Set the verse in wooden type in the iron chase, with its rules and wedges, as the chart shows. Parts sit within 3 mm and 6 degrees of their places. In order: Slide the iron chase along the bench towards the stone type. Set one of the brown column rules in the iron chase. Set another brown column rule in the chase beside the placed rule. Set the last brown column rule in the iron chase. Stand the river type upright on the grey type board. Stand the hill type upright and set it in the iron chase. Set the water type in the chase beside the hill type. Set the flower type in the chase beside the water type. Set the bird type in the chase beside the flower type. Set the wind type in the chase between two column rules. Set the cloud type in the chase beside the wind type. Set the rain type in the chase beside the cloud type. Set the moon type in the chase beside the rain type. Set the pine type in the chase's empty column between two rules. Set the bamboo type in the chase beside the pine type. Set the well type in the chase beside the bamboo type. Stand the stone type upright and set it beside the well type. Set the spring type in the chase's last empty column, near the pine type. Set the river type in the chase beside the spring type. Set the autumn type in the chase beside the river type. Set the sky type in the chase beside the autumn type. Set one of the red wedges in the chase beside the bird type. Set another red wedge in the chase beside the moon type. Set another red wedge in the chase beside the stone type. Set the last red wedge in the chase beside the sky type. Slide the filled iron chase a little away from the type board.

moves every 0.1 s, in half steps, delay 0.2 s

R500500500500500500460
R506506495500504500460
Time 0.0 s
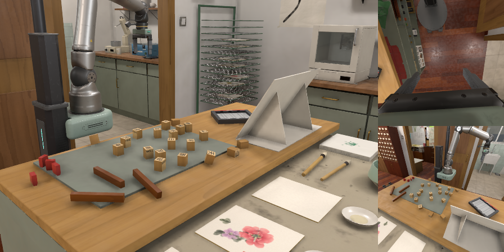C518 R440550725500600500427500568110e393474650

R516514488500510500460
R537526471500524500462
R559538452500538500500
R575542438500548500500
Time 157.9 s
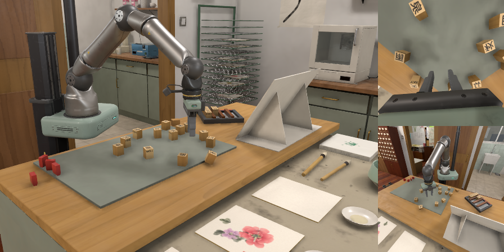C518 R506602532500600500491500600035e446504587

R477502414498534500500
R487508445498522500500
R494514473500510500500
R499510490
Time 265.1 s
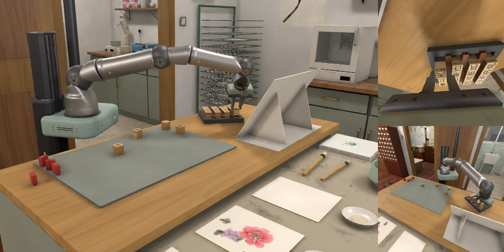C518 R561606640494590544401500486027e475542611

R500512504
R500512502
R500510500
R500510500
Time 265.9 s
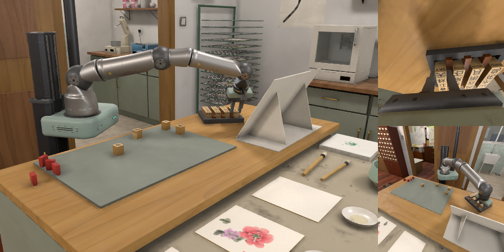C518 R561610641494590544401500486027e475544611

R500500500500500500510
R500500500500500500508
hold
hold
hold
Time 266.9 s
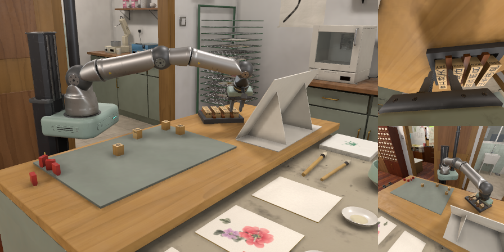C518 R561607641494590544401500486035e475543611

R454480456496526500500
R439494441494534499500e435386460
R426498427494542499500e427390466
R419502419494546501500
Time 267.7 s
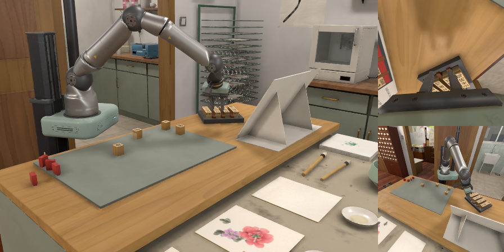C518 R535601616515593535407501538035e450504598

R413504414494548505500
R411502416494550505500
R411502414495550508500
R411500414495548508500
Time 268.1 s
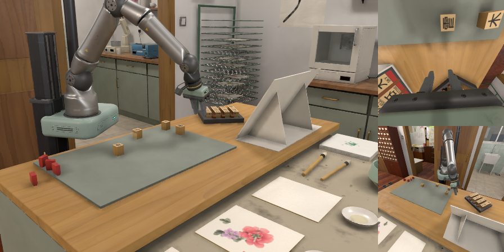C518 R515602597523595523428500570035e434491598

R411500414495548508500
R409500416497548508500
R411502414497548508500
R411502414497548508500
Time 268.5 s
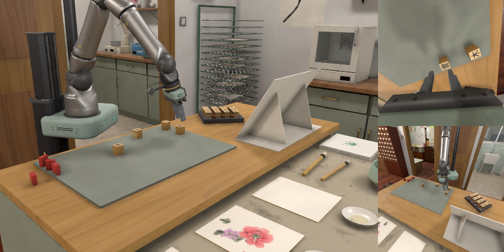C518 R494602578525596511460500591035e422483599

R409500416497550508500
R409500416499550508500
R409502416499548508500
R409502416501548510500
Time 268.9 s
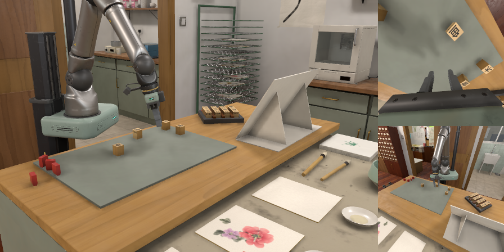C518 R474602559522598501497500600035e413480600

R409500416501548508500
R407500416501548508500
R407500416503550508500
R409500416503550506500
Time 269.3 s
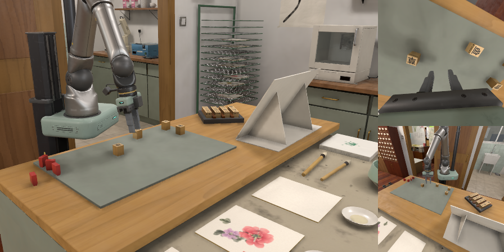C518 R453602541515599495534500594035e409479597

R409502418503548506500e511512469
R409500418503550506500
R411502420505550506500
R407502420505548506500
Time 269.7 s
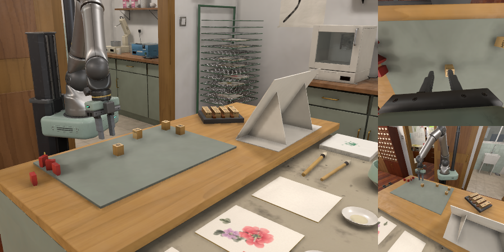C518 R432602522508600494567499574035e409481591

R409500418506548505500
R411500420506550505500
R416500427506544505500
R429502436504538502500
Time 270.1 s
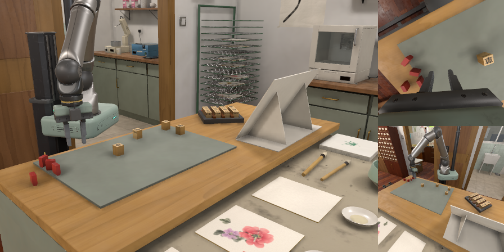C518 R411602505502600497590499543035e411486579

R450508456502528500500
R474514476502514500500
R491512491500506500500
R496506496
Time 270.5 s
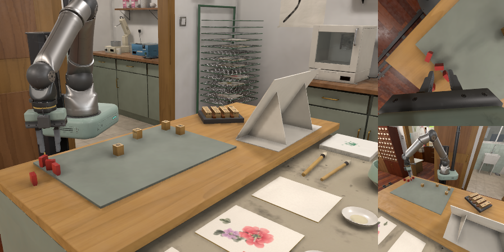C518 R397603493501600500598499519035e410493568

hold
hold
hold
hold
R502516502500500500507
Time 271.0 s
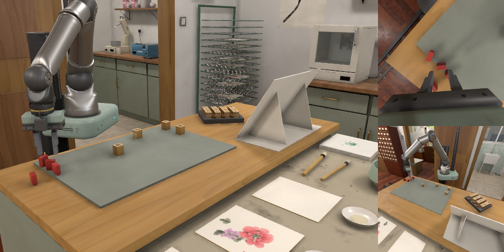C518 R396604492500600500598500517035e410495566

R504532502
R502538500
R500534500
R500520502
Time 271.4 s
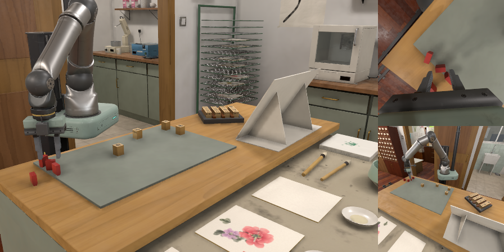C518 R397609492501600500598500517042e410496564

hold
R500500500
hold
hold
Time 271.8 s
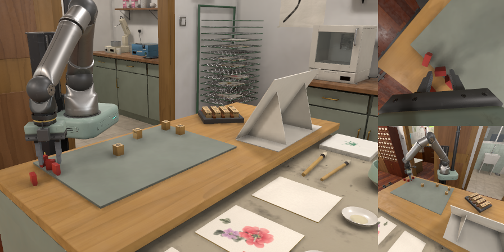C518 R397613492500600500598500517042e411498562

hold
R500500500500500500460
R500500500500500500460
R500500500500500500472
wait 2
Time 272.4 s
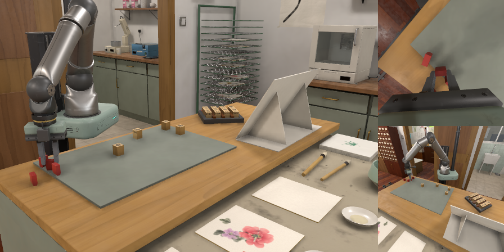C518 R397613492500600500598500517027e411498562

hold
R500480500
R500458500
R502438502
R505430506
R520446522
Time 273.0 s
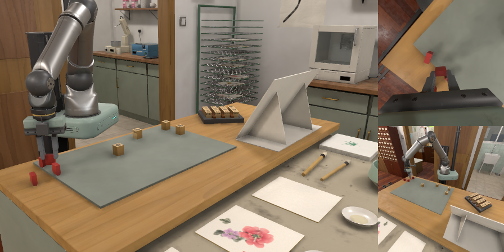C518 R397606492501600500598500517027e410496564

R537474539
R557492561
R572498578502502502500
R581500585
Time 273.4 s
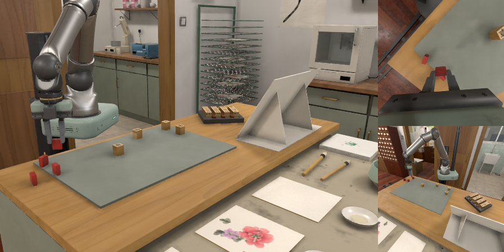C518 R403597499500600499598500517027e410490573

R583500585
R583500587500500498500
R581500589
R581500587
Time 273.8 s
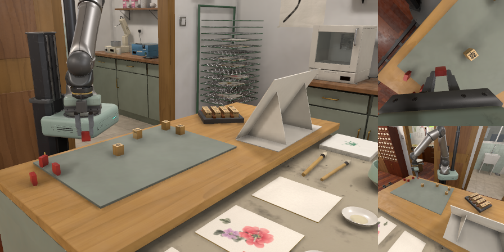C518 R421597517500600500599500517027e413484587

R583500587
R583500587
R581500587500502500500
R581500587
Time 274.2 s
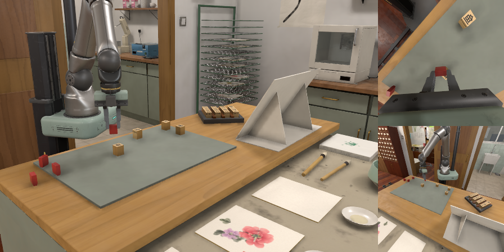C518 R440597537500600500599500517027e413480600

R583500587
R583500587
R583500587e521504536
R581500587e525508536
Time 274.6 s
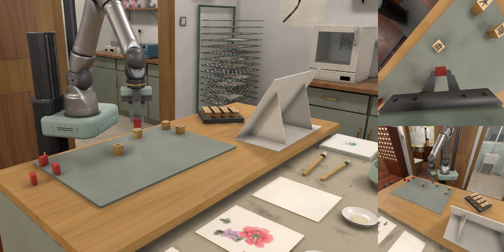C518 R458597556500600499599500515027e415478608

R581500587
R583500587
R583500585
R583500587502502500500
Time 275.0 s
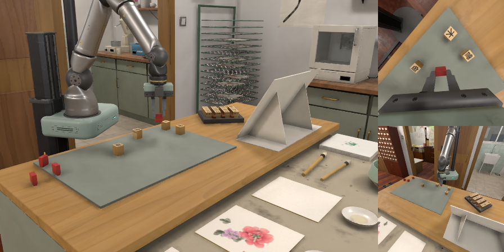C518 R477597576500600499599500516027e420480616

R583500587
R581500587
R581500585500500498500
R583500587
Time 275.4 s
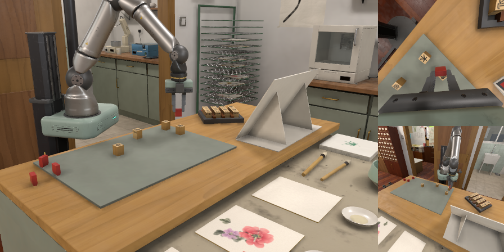C518 R496597595499600500599501515027e428484623

R581500587
R581500585
R579500583
R564502570
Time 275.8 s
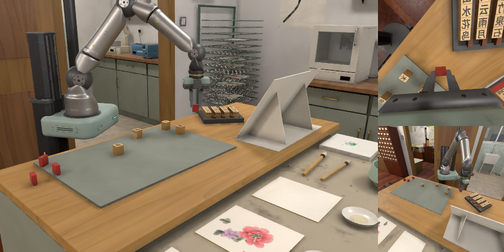C518 R515597614500600500599500514027e438490631

R548504552500502500500
R529520531
R513536513
R504536502
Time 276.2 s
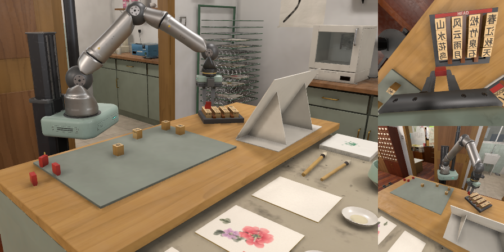C518 R528598628500600500599501514027e447499638

R500528500
R500518500
hold
hold
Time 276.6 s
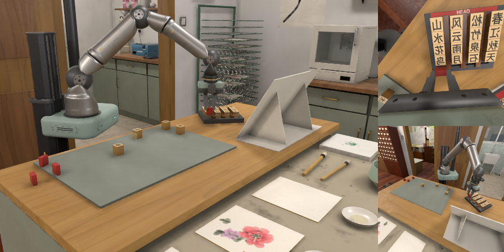C518 R529605629500600500599500514027e450502639

hold
R500502500
hold
R500500500
hold
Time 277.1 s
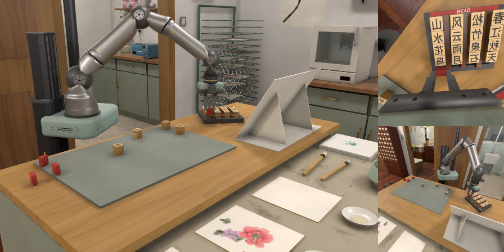C518 R529605629500600500599500514027e451503639

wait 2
R500502500
R500506502
R500510504
R502510504
R504510502
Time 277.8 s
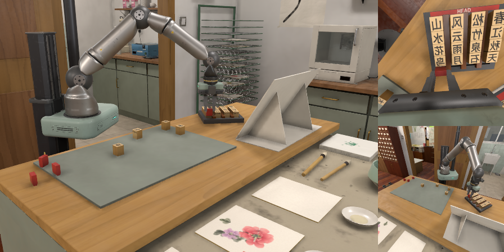C518 R529606629500600500599500514027e451503639

R502510502
R500510500
R500510500
R500512500
